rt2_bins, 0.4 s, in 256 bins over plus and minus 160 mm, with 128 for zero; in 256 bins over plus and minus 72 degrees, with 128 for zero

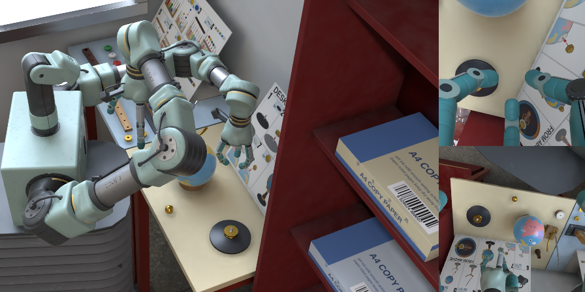R 251 7 427, 0 0 -100, 0 100 0, 142, tips 0 -82 147, 71 41 147, -71 41 147. L 517 95 184, 0 0 -100, 37 93 0, 34, tips 0 25 147, 21 -13 146, -22 -12 147. Base. Camera 243 -1192 1533, 12 70 -70, 99 -11 7

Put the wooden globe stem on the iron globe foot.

0 128 128 128 128 128 128 0 128 128 128 128 128 128 128 128 128 136 203 139 127 128 157 195 128 128 128 128 128 128 128 128 128 128 128 128
